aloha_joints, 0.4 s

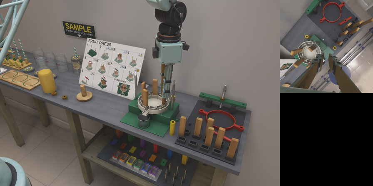R joints 24 32 107 1 41 30, 692 -289 206, -1 1 -100, -81 -58 0, 22. Torso joints 152. Camera -55 -586 737, 72 41 -56, 48 -88 -2
[0.415, 0.566, 1.871, 0.011, 0.714, 0.524, 0.12, 0.152]

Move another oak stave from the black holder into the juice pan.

[0.480, 0.597, 1.858, -0.001, 0.691, 0.757, 0.12, 0.152]
